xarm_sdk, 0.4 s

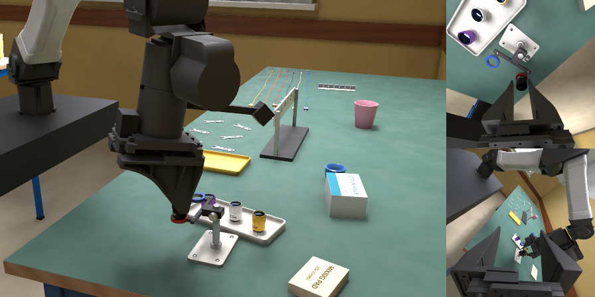R 279 -73 236, 2 99 -16, 72 10 69, 75. L 463 72 84, -13 -11 -98, 66 -75 -1, 28. Camera 682 -430 360, -29 89 -35, 95 32 2
right.set_servo_cartesian([278.6, -72.5, 236.2, 103.2, -44.8, 169.3])
right.set_gripper_position(850)
left.set_servo_cartesian([462.8, 71.9, 84.0, -179.6, 10.0, 41.5])
left.set_gripper_position(319)

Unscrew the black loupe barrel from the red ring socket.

right.set_servo_cartesian([278.5, -72.5, 236.1, 103.3, -44.8, 169.3])
left.set_servo_cartesian([463.9, 70.7, 83.9, -179.9, 10.0, 44.2])
left.set_gripper_position(188)
